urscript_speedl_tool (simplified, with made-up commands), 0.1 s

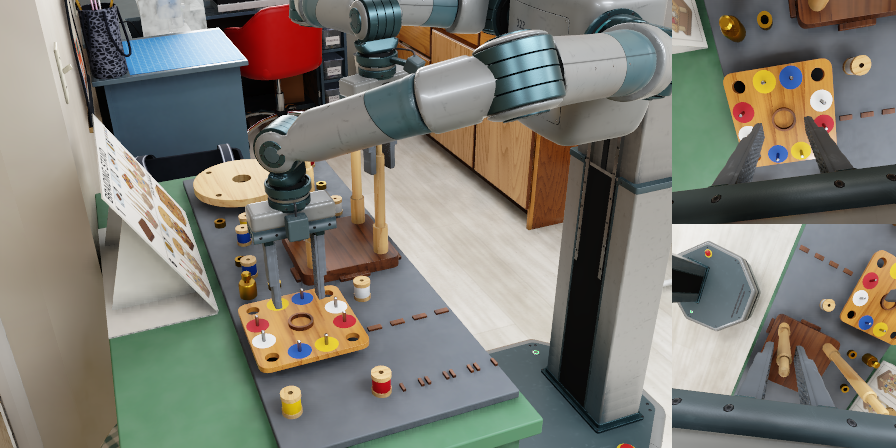R 51 526 1186, 0 100 0, -82 0 -57, 31. L -93 649 962, 0 100 0, 95 0 31, 60. Base. Camera 749, -2 48 88, 100 5 0

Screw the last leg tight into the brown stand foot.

right: speedl(in_tool([0.002, -0.004, -0.005, 0.00, 0.00, -2.12]), a=5)
right: rq_move(194)
left: speedl(in_tool([0.000, 0.000, 0.000, 0.00, 0.00, 0.00]), a=5)
left: rq_move(136)
set_base([0.000, 0.000, 0.00])
